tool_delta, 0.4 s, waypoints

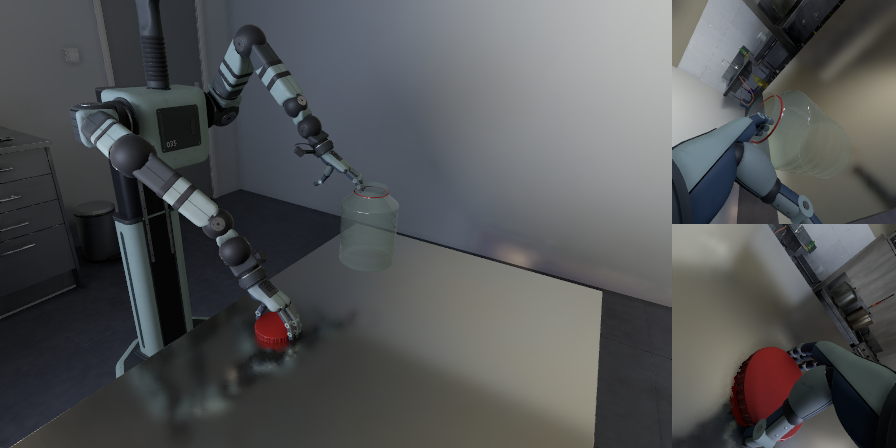R -113 601 770, 4 100 -2, 88 -4 -47, 81, tips 13 -18 99, 18 94 102, 3 93 104, -11 90 102. L 19 397 1149, 0 100 0, -95 0 32, 81, tips 12 31 89, 18 -110 89, 3 -111 91, -10 -111 87. Camera 1410, 1 40 92, 100 -3 0

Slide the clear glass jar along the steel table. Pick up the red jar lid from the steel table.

R500500500t500515505i499490503m500494501r500496501 L500543499499499502500t500500500i500501501m500500500r500500500
